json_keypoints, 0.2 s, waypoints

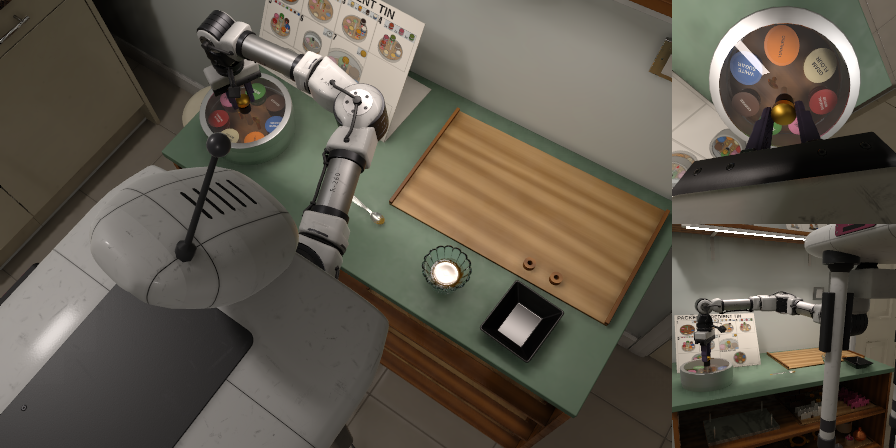R 603 462 114, 1 0 -100, -88 47 -1, 31. Base. Camera 45 -337 1312, 31 32 -89, 58 -81 -9
{"arm": {"points": [602.1, 462.4, 233.9, 625.2, 450.3, 114.0, 580.4, 474.1, 113.7]}, "base": [0.0, 0.0, 0.000]}

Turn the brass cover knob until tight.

{"arm": {"points": [601.2, 460.0, 235.0, 612.4, 443.4, 115.1, 591.0, 475.7, 114.9]}, "base": [-0.4, -0.1, 0.000]}
